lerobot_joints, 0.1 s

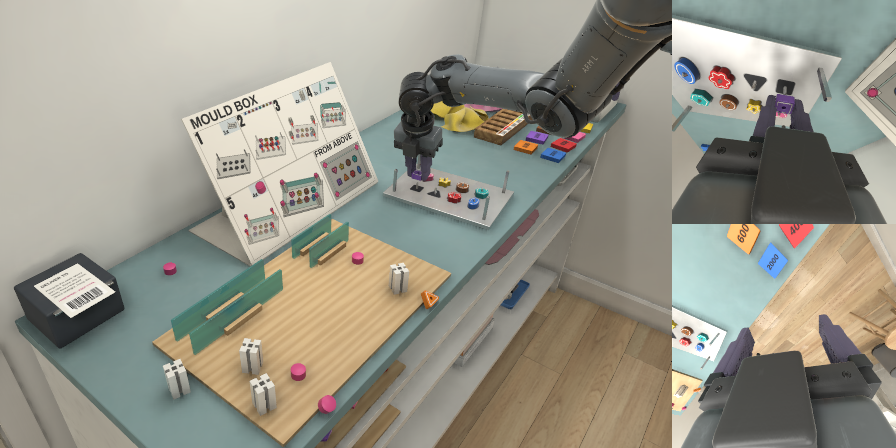R joints 36 -4 -7 66 3 -102 5, 619 -169 197, 0 0 -100, 0 -100 0, 94. L joints 35 -16 32 56 47 -68 68, 593 255 57, 19 -18 -97, 69 72 0, 24. Torso joints 652. Base. Camera -431 673 655, 81 -18 -57, -21 -98 1
{"right_j1.pos": 35.8, "right_j2.pos": -4.3, "right_j3.pos": -7.0, "right_j4.pos": 66.4, "right_j5.pos": 2.8, "right_j6.pos": -102.5, "right_j7.pos": 5.4, "right_grip.pos": 100, "left_j1.pos": 35.0, "left_j2.pos": -15.9, "left_j3.pos": 32.2, "left_j4.pos": 56.3, "left_j5.pos": 47.1, "left_j6.pos": -67.9, "left_j7.pos": 68.4, "left_grip.pos": 26, "t1.pos": 651.7, "forward.pos": 0.0, "left.pos": 0.0, "turn_left.pos": 0.0}

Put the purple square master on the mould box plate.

{"right_j1.pos": 35.8, "right_j2.pos": -4.3, "right_j3.pos": -7.0, "right_j4.pos": 66.4, "right_j5.pos": 2.8, "right_j6.pos": -102.5, "right_j7.pos": 5.4, "right_grip.pos": 100, "left_j1.pos": 34.9, "left_j2.pos": -16.1, "left_j3.pos": 33.1, "left_j4.pos": 55.9, "left_j5.pos": 46.2, "left_j6.pos": -66.9, "left_j7.pos": 68.8, "left_grip.pos": 0, "t1.pos": 651.8, "forward.pos": 0.0, "left.pos": -0.1, "turn_left.pos": 0.0}
